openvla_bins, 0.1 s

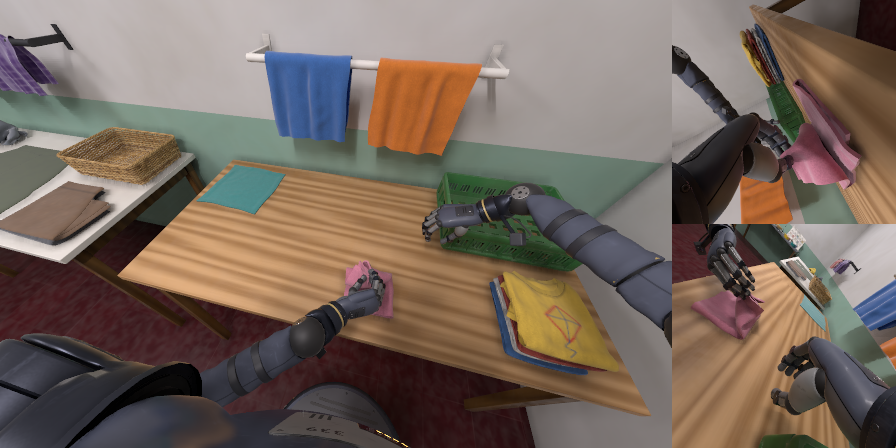R 293 43 653, -12 58 80, -97 -26 4, 28, tips 15 26 124, 21 68 125, 4 68 125, -13 68 122, -28 70 109. L 83 149 602, 20 -54 82, -98 -15 15, 4, tips 16 -40 123, 21 -59 125, 4 -58 125, -13 -54 122, -27 -55 109. Base. Head 14 48. Camera 628, 0 -67 -74

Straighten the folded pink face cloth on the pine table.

128 128 128 128 128 128 73 128 128 128 128 128 128 128 128 128 128 128 128 128 128 128 127 137 129 141 130 126 0 128 128 128 128 128 128 128 128 128 128 128 128 128 128 128 128 128 128 128 128
